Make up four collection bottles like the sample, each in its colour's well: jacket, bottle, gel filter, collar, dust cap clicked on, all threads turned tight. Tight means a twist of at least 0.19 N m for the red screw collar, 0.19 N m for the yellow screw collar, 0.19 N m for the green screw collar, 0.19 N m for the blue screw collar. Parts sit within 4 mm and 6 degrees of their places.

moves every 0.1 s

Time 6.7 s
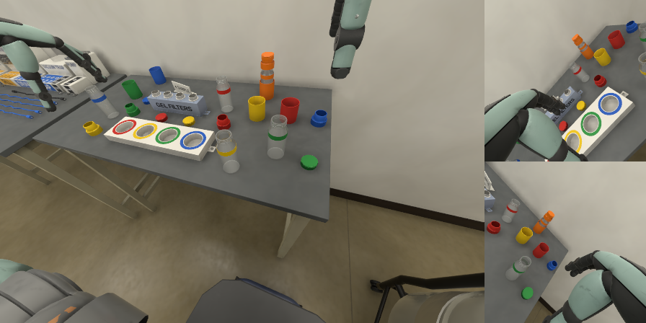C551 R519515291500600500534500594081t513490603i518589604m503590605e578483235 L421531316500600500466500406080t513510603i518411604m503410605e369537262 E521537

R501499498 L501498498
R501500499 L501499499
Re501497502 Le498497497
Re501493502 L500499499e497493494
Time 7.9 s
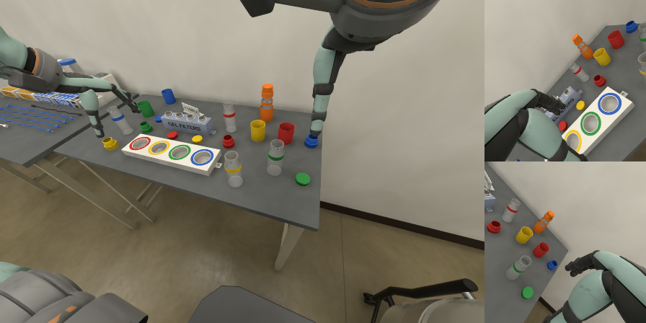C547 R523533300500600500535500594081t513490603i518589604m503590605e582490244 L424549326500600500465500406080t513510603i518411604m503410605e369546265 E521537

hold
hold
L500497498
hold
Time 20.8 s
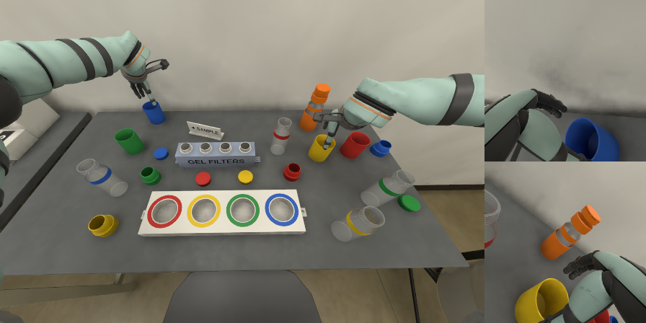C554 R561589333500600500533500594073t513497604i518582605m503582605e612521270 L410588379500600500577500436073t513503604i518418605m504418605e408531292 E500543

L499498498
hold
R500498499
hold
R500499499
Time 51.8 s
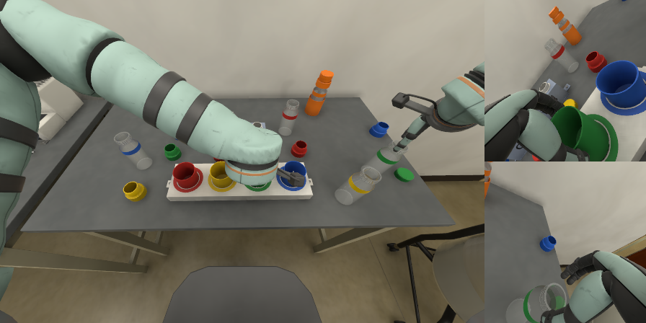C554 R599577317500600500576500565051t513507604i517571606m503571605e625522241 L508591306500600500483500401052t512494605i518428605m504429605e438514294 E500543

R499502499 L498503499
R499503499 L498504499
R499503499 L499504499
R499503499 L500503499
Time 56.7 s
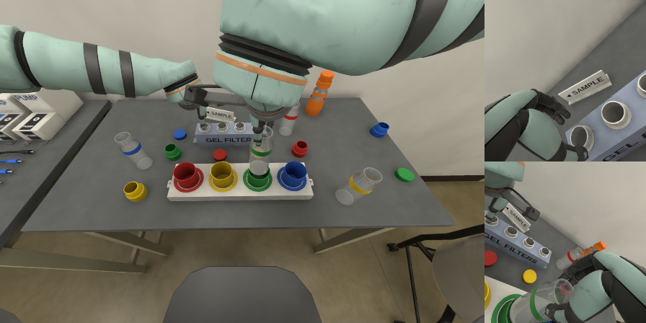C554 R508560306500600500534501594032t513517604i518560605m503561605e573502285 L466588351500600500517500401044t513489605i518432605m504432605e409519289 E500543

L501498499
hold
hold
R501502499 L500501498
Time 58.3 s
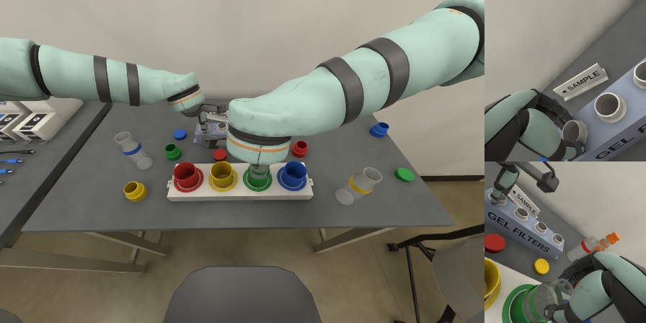C554 R508579306500600500534500594035t513515605i518562605m503562605e570512291 L465594351500600500517500401027t513482605i518442606m504443606e409522290 E500543

Rt500499500i500502500m500502500 Lt501481495i500510497m500505498
Rt500498500i500502500m500502500 Lt501480495i499511497m500507498
Rt500495500i500507500m500505500 Li499511497
R500498499t500495500m500505500 Lm500509497
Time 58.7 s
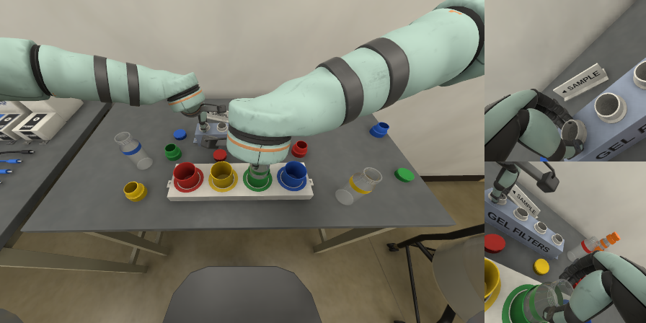C554 R508579306500600499534501594042t513511605i518566606m503566605e570512291 L465594351500600500517500401025t512480604i518443605m503442606e409522290 E500543

Rt500497500 Lt502482495i500512497
R500497499 L500498499
R501493499t500498500i500502500m501503500 L500495499t502483496i500511497m501508497
R503487498501503500500i500502500 L500489498t502484496i499510497
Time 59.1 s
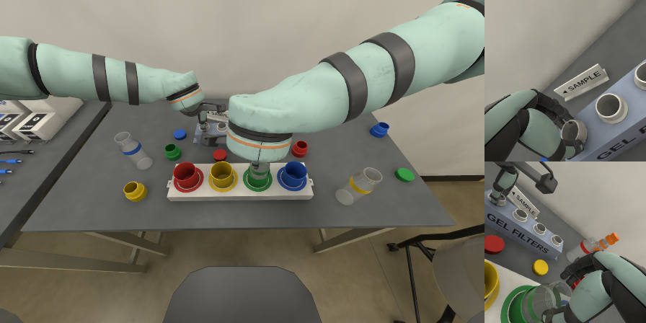C554 R508578306500600500534500594048t513509605i518569605m503569605e571511291 L465593351500600500517500401024t512480604i518443605m503442606e409522290 E500543

R511480496500511500500m500502500 L501476498
R520476495500520500500 L501465498t502485496i499509497
R529482493500529500500 L502458497
R537492492500535499500e511497495 L506456494
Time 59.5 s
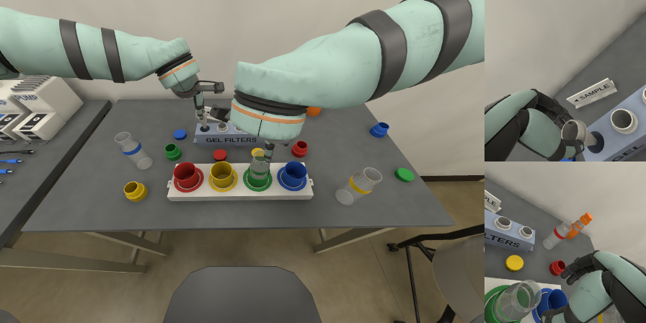C554 R519570304499600500565500576050t513508605i518571605m503571605e574505287 L466577350501600500517500401025t513480604i518443605m503442606e409515287 E500543

R542498492500538499500 L513458487500502501500m500507497
R545499491500539499500 L521460479500505501500
R549499489499539499500 L526462474500506500500
R551499489500538500500 L528466470500506500500
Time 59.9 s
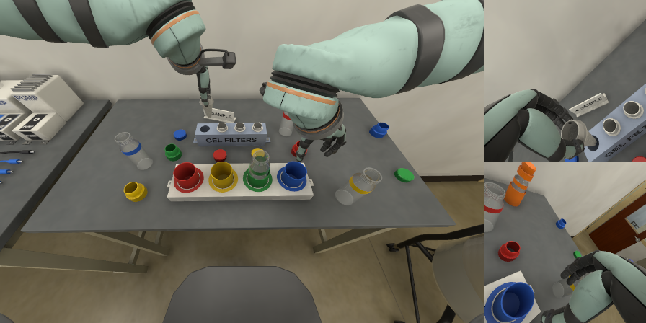C554 R539569301499600500596501527050t513508605i518571605m503571605e584506283 L475560341500600500510500400025t513480604i518443605m503442605e411506282 E500543

R553500489500536499500 L531474467500507500500
R553500488499533499500 L533482466499508500500
R552501489499529499500 L534490465499508500500
R550504490500525499500 L534497464500508500500
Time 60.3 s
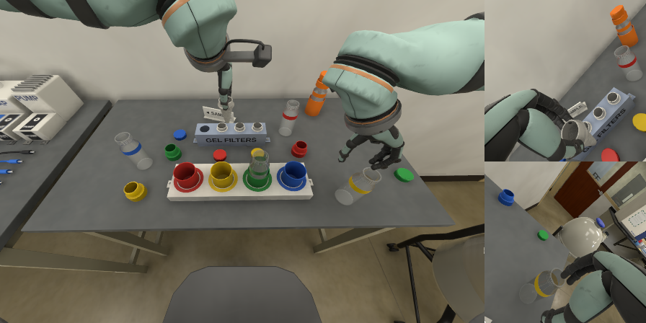C554 R562570297499600500598501480050t513508605i518571605m503571605e601509274 L490554326500600500498500400025t513480604i518443605m503442605e417499281 E500543

R539509491500518499500 L534503464500508500500
R525513493500511499500 L534506464499508500500
R512509497 L531508466499507499500
R503502499500501499500 L527508470500506499500
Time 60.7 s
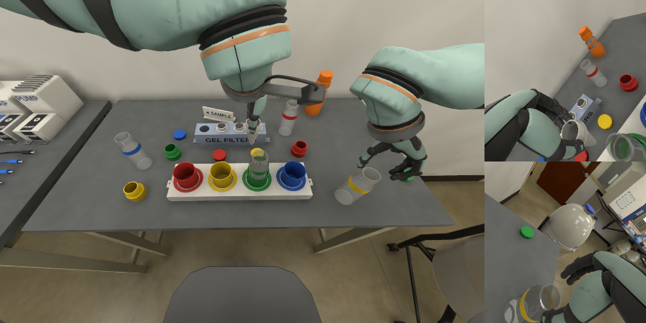C554 R571575295499600500594501466050t513508605i518571605m503571605e609513267 L503557312500600500488500401025t513480604i518443605m503442605e427497282 E500543

L518506479500505500500
L509502488499503500500
L503500494t500485496
L500499498
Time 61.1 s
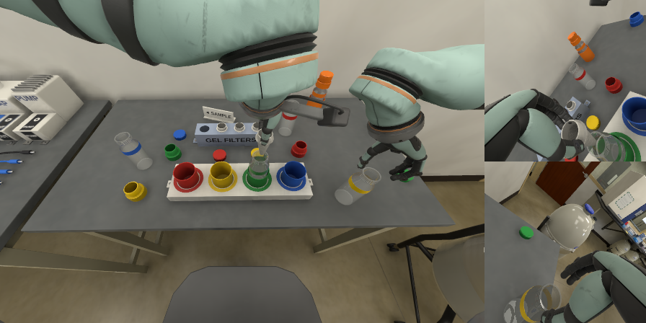C554 R571575295500600500594500466050t513508605i518571605m503571605e609513267 L509559306499600500483500401025t513480604i518443605m503442605e432497283 E500543

hold
hold
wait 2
R498498498 L498499499
hold
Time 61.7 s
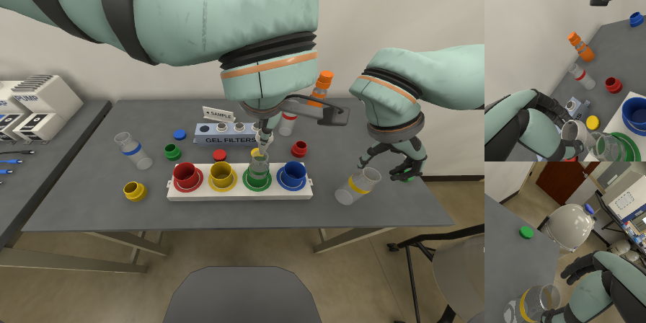C554 R571575295500600500594500466050t513508605i518571605m503571605e609513267 L509559306500600500483500401025t512480604i518443605m503442605e432497283 E500543

hold
hold
R499501500 L498500499
R500504501e501507504 L498504499
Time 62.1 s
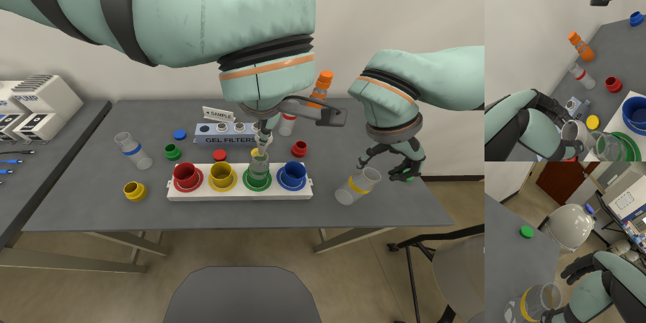C554 R571575295500600500594500466050t513508605i518571605m503571605e609513268 L509560306500600500483500401025t512480604i518443605m503442605e432497283 E500543

R500510501 L498510499
R500514500t500503500i500497500m500497500 L498515499
R500511499t500505500i500495500m500495500 L498518499
R499506499t500505500m500495500 L499519499
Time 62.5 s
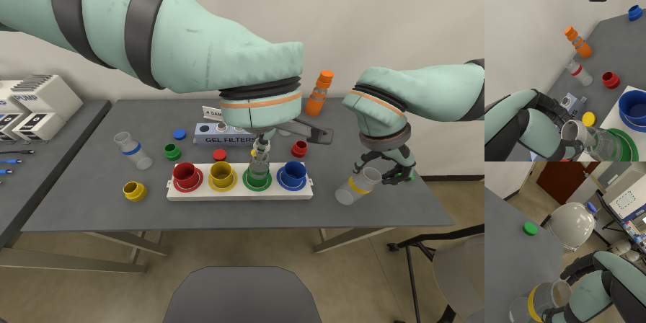C554 R571581295500600500594500466044t513511605i518567605m503567605e610517269 L508567306500600500483499401025t512480604i518443605m503442605e433499285 E500543

R499502499t500505500i500495500m500495500 L499519498
R499499499t500504500i500495500m500495500 L499517498
Rt500504500i500495500m500495500 L499511499
Rt500504500i500494500m500495500 L499505499t502489498i500506499m501506498
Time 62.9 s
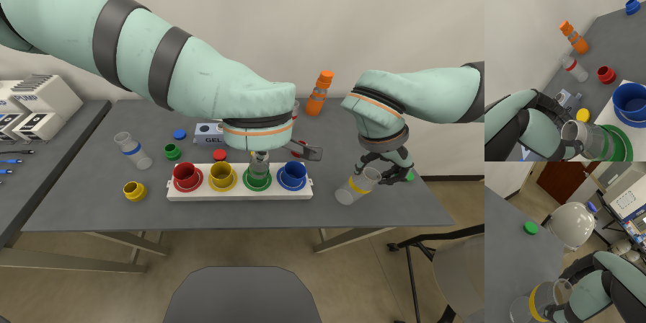C554 R571581295500600500594500466035t513515605i518562606m503562606e610517270 L509574306500600500483499401025t512480604i518443605m503442605e435503288 E500543

Rt500499500i500494500m500499500 Lt501496499i500502499m500502499
Rt500501500i500499500m500499500 Lt500501500i500499500m500499500
Rt500508499i500497499m500498499 Lt499501500i500499500m500498500
Rt501515497i500494498m500496498 Lt500502500i500498500m500498500
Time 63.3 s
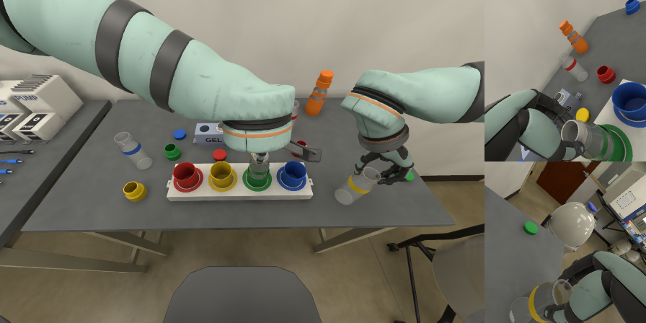C554 R571581295500600500594500466033t513515605i518560605m503561605e610517270 L509574306500600500483500401028t512482604i518441605m503441605e435503288 E500543

Rt501517496i500491497m500495498 Lt500502500i500498500m500497500
Rt501515497 Lt500505500i500495500m500494500
Rt501515497i499490498m501493499 Li500495500
Li500496500
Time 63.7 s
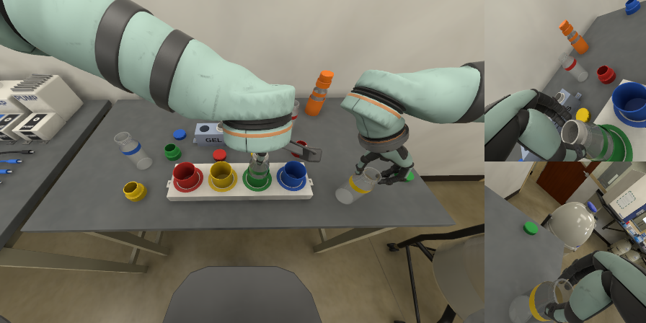C554 R571581295500600500594500466031t513517604i518559605m503561605e610517270 L509574306500600500483500401038t512486604i518436605m503435605e435503288 E500543

Rt501517496i499489498 L498498499
R499494499t501519496i499488497m500492498 L496498500t501506500i500493500m500494500
R498488502 L493499501500499500500t501511500i500488500m500488500
R493476511500496500500 L485499504500497500500t501510500
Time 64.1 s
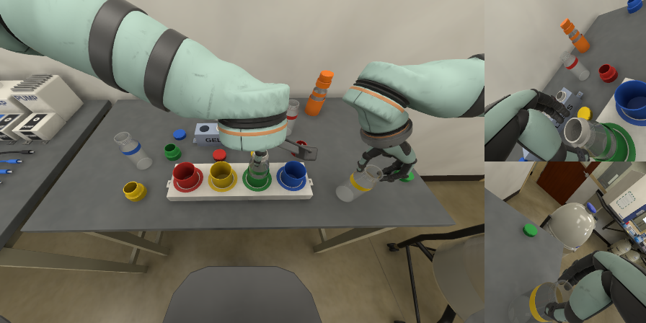C554 R571578296500600500594500467030t513517605i517559605m503560606e609516269 L506574307499600500484499401055t513494605i518427605m503427606e433503288 E500543

R488465520500493500500t501519495 L476498508501495499500t500507500
R484462528500490499500 L469498511501494499500
R480463533500487499500e471472507 L464499513500492500500
R477469537501485500500e468476510 L462499514500491501500
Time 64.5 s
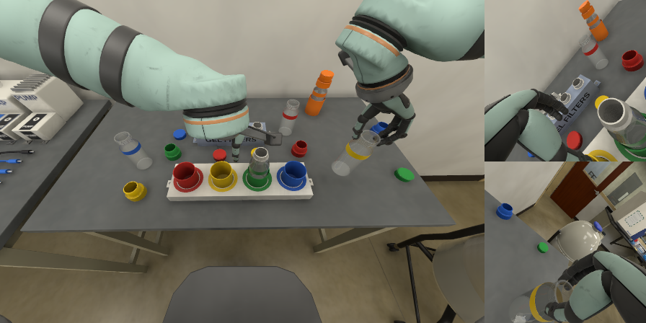C554 R564562310500600499599500484030t513517604i517559605m503561606e600504271 L493574312500600500495500400063t513499605i518423605m503423605e423503286 E500543

R475475539501483500500e468485514 L463499513500490501500
R471485539501481500500 L463498513500489500500
R467495539501479500500 L463499514500488500500
R463498536501477500500 L463499514500487500500
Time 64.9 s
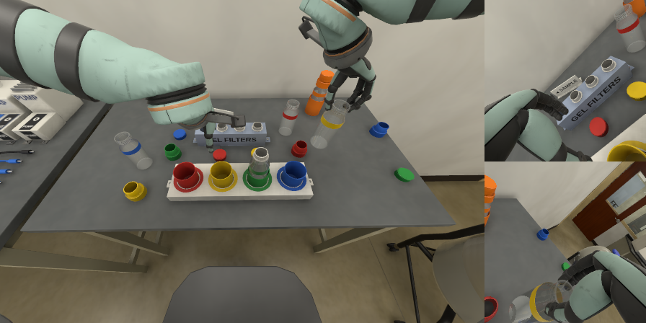C554 R550557328501600499599500513030t513517604i517559605m503561606e586500278 L476574319501600500512500401063t513499605i518423605m503423605e411504282 E500543

R459499531501475501500 L463500513500487501500
R454500524501472501500 L464504512500486501500
R451500516501471501500 L465510512500486500500
R449500505501471501500 L467516512501486500500
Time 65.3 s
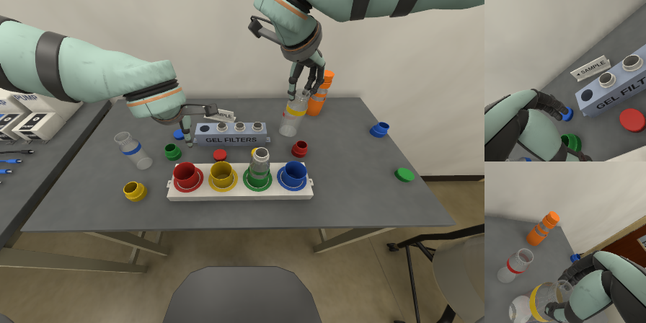C554 R530557337501600499585500553030t513517604i517559605m503561606e573502284 L460578325501600499533499406063t513499605i518423605m503423605e402507278 E500543

R449500495501471501500 L470520512501486501500
R450500485500472501500 L471523511500487501500
R452500478500474501500t500518495i500489497m501492497e485504506 L472524510500487501500
R455499472500476501500e486504505 L472523510501486500500
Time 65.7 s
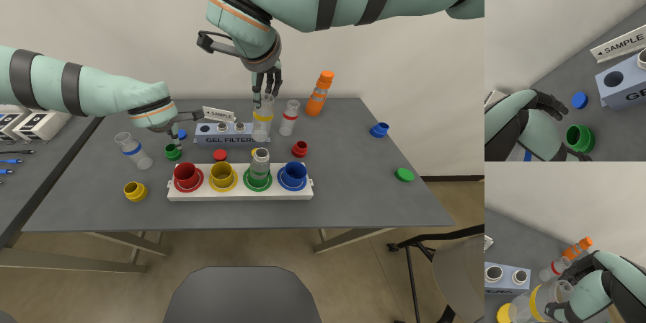C554 R508557331501600500557500582030t513517604i518558605m503560605e565502287 L447589330500600500552500414063t513499605i518423605m503423605e399513279 E500543

R458499468500478501500 L474522509501486500500
R460500464500480501500 L479518507500489501500
R463500462500481501500 L487510505500493501500
R467500462499483501500 L494504501500496500500
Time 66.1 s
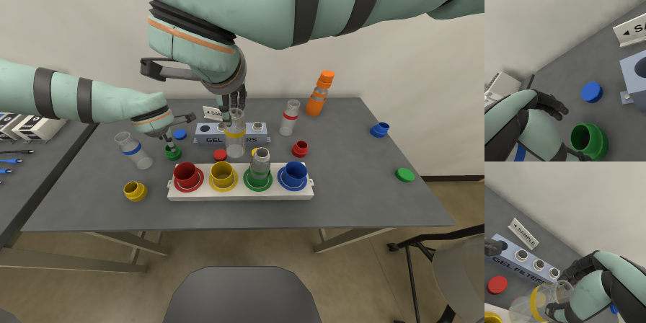C554 R491557315501600500530499595030t513517604i518558605m504560605e558501286 L439596333500600500564500423063t513499605i518423605m503423605e397517280 E500543

R472500464499486501500
R481504474500490501500 L501498499
R490507485500494501500
R497504493
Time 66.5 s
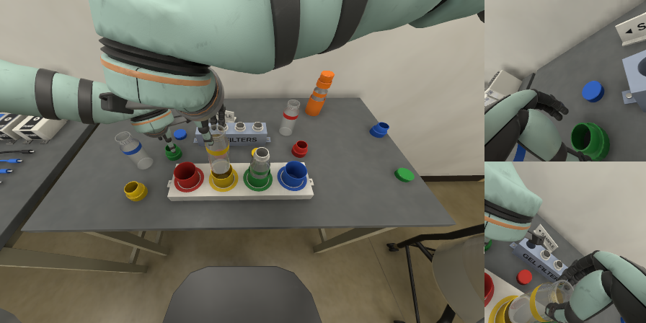C554 R483560306500600501517499599030t513517604i518558605m504560605e553501287 L438596334500600500564500424063t513499605i518423605m503423605e397518281 E500543

hold
R501499499
hold
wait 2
R502499499 L502499499
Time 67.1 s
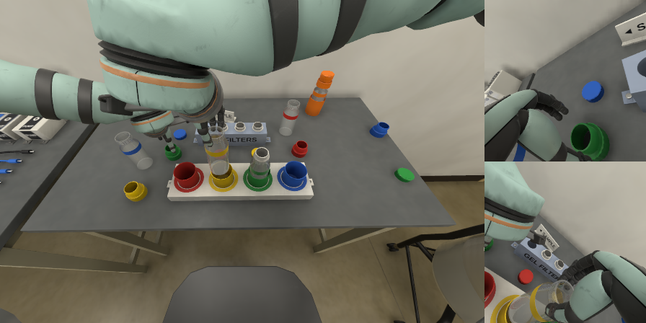C554 R483560306500600500517500599030t513517604i518558605m504560605e552501287 L438596334500600500564500423063t513499605i518423605m503423605e397518281 E500543

R503499499
R503498499 L502498499
R502498499
hold
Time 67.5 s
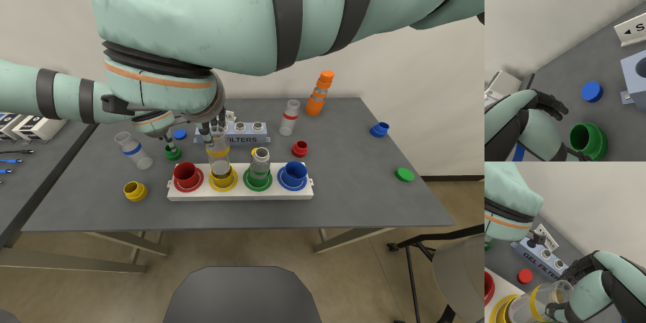C554 R483560306500600500517500599030t513517604i518558605m504560605e553501287 L439597334500600500564500423063t513499605i518423605m503423605e397518281 E500543

hold
R500502499500500498500 L501500498
R500506499500500497500 L501504498
R500513499 L501510498
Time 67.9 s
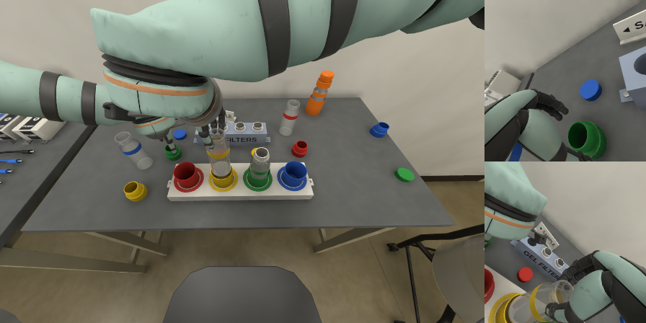C554 R483562306503600500517499599030t513517604i518558605m504560605e551501287 L439598333500600500564500423063t513499605i518423605m503423605e397518281 E500543

R500519499500500499500e496514509 L501516498
R501522499 L501519498
R501524499 L501517499t500498500i500504500m500503500
R501523499t502519495 L501511499t500495500i500506500m500505500
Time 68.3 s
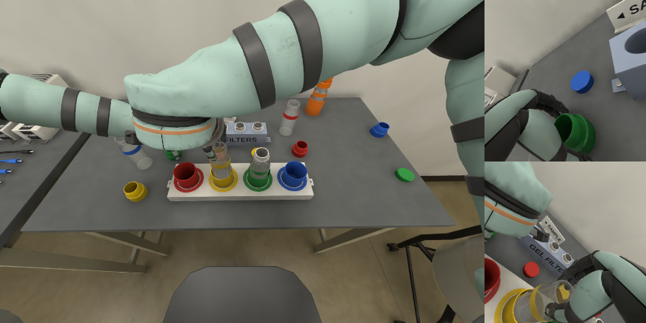C554 R483572306503600500517499599030t513517604i518558605m504560605e549507290 L439606333500600499564500423062t513499605i518424605m503423605e398523284 E500543

R501521498 L501506499i500506500
R501515498 Lt500496500i500506500m500505500
R501508499t501514497i499492498m500494498 Lt500496500i500505500m500505500
R501502499t500505499i500497499m500498499 Lt500496500i500505500m500505500
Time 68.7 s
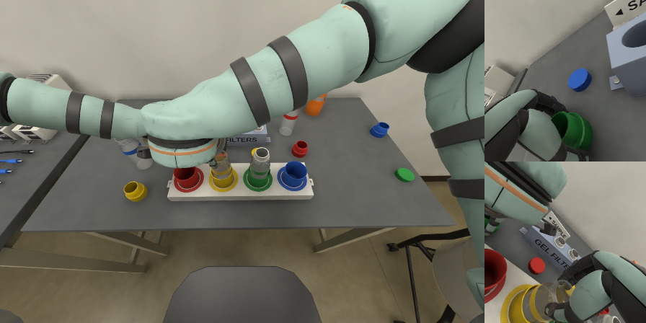C554 R483579306503600500517499599030t513517604i518558605m503560605e547511292 L439608333500600500564500423049t513493605i518433605m503431605e399524284 E500543

Rt500499500i500501500m500501500 Lt500496500i500505500m500505500
Rt500499500i500501500m500501500 Lt500501500i499500500m500505500
Rt500499500i500502500m500502500 Lt500501500i500499500m500505500
Rt500498500i500502500m500502500 Lm500503500
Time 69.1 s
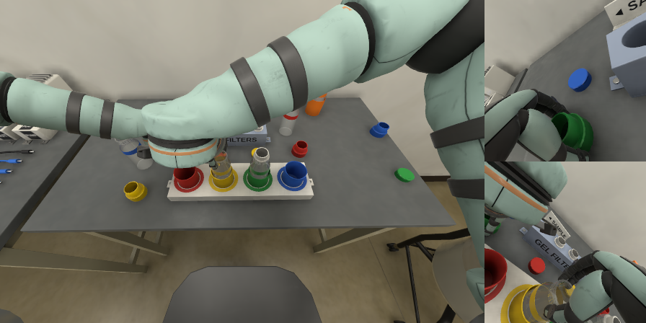C554 R483579306503600500517499599035t513515604i518561605m503563605e547511292 L439608333500600500564500423047t513494605i518433605m503436606e399524284 E500543

Rt500495500i500506500m500506500 Lt500491500i500505500
Rt500494500i500508500m500506500 Lt501483499i500510499m501503499
Rt500496500 Lt501478497i499513498m501505498
Lt501480497m500506498
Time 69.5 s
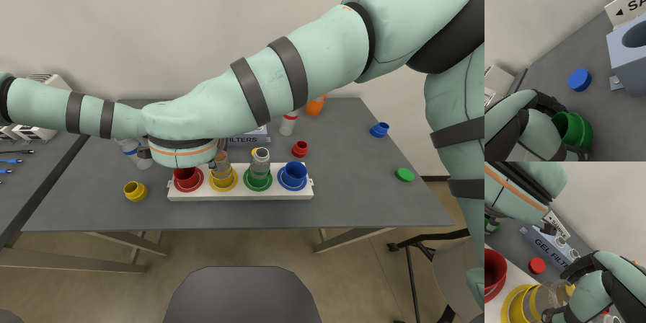C554 R483579306503600500517499599047t513509604i518568605m503569605e547511292 L439608333500600500564500423043t513491605i518435605m504435605e399524284 E500543

R502495499500502500500t500497500i500504500m500504500 Lt502472494i499518496m500510497
R505490499500506500500t500492500i500509500m500509500 Lt502469492i499520495m500511497
R510482498500514500500t500490500i500510500m500510500 Lt502467491i500523494m501514496
R516471498500525500500
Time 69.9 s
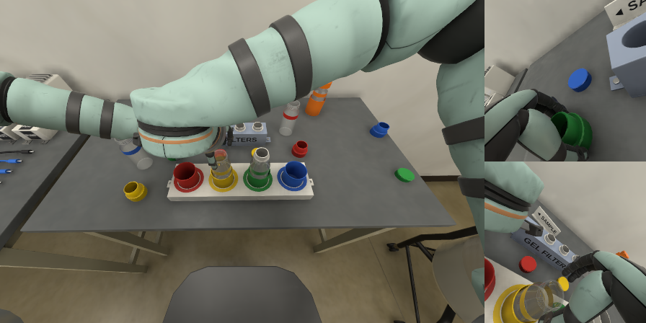C554 R486573306503600499533500594064t513501605i518578605m503578605e548508290 L439608333500600500564500423042t513490605i518435605m503435605e399524284 E500543

R520471498500533500500 Lt502470493i499521495m501513497
R521480498500537500500e497491494 Lt502476495i498516496m500510497
R521488498500538500500
R521495499500539500500 L501499499
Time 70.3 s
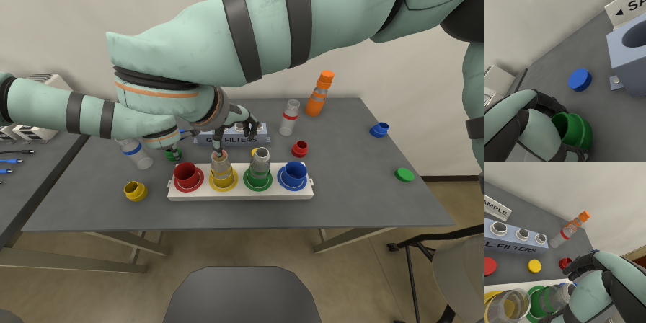C554 R494566306502600498574500568068t513499604i518579605m503580605e547503287 L439608333500600500564500423042t512491605i518436605m503436605e399524285 E500543

R521498499500539499500 Li500515497m501509498
R520499498500538499500
R519499498500538500500
R518499498499538500500
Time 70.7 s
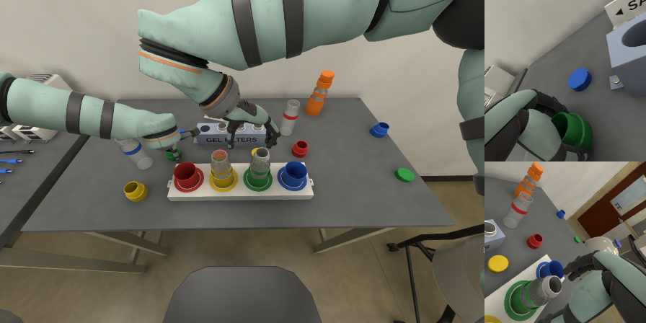C554 R503566305500600497600500507068t513499604i518579605m503580605e548504288 L439608333500600500564500423042t513491605i519436605m503436605e399524285 E500543

R517499498496537500500e508507505 L502496499500498500500
R517499499492536501500e511505504 L504493498500496500500
R516499500487534504500 L511483495501488500500
R515499500481530509500 L520469491501477500500
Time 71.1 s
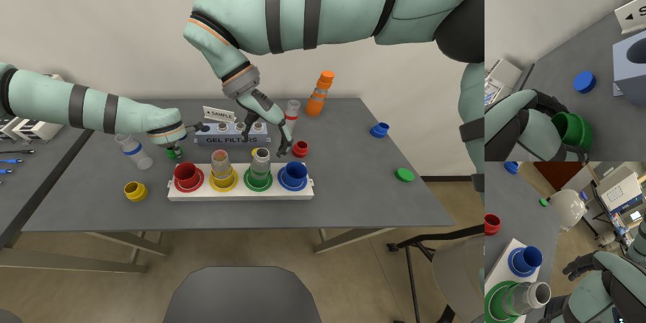C554 R509566305491598483589500454068t513499604i518579605m503580605e555508291 L442603332501600501575500434042t513491605i519436605m503436605e402522285 E500543

R516500501478528513500 L527460489500469501500t502474494i498517496m500510497
R516501501479526516500 L531455488499465501500t503470493i498519496m500511497
R515501500480525519500 L532454487499464500500t503467492i499521495m500512497
R514501498482525522500 L531454486499463500500t503466491i499522494m501513496
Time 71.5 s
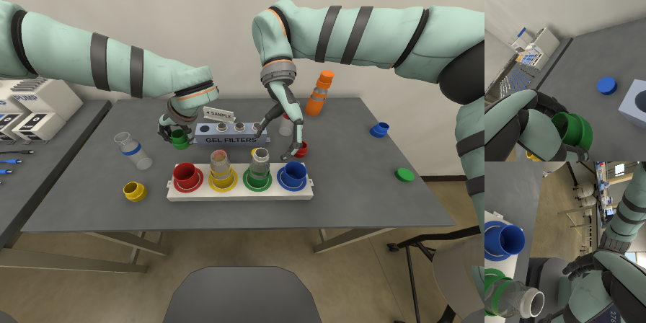C554 R513566305460585465567500425068t513499604i518579605m503580605e572523295 L453586327500600500596500474042t513490604i518436605m503436605e416512288 E500543

R513502497484525524500 L530453486500463500500
R512504497486525525500e552550487 L530453486500463500500
R512513496488525526500 L531456486499463500500
R512527496491526527500 L531462486499462500500
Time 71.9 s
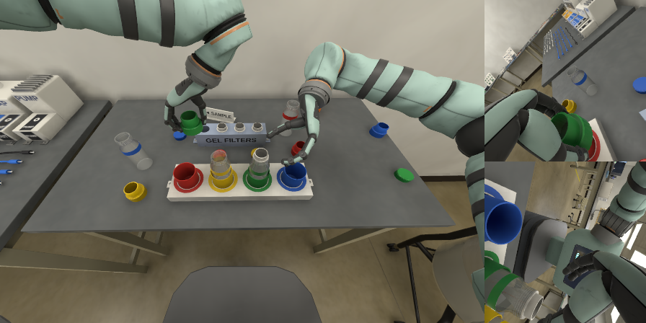C554 R518570305416550476528501404068t513499604i518579605m503580605e596544290 L468565321500600500593500537042t513490605i517436605m503436605e431504288 E500543

R511535495495527523500 L531473486499462500500e532495499
R510537495498527517500 L530487487500462500500e527502502
R506529495500521510500 L529498487500462500500e517514509
R502516496500512503500 L529504486500462500500
